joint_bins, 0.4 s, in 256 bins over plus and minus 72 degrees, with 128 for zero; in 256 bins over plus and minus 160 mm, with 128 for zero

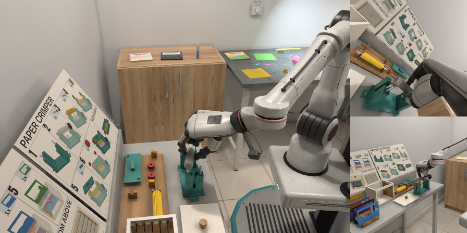R joints -45 -9 126 -85 62 69, 525 206 114, 30 -27 -92, 94 -5 32, 8, tips 22 46 177, 22 88 178, 9 62 96, -14 57 86, -30 57 77. Torso joints 302. Base. Camera 511 891 678, 8 -85 -53, -100 -9 -1

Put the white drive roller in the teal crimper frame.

132 122 134 130 113 125 0 128 128 128 128 128 128 128 128 125 128 128 126 127 129 126 128 128 128 128
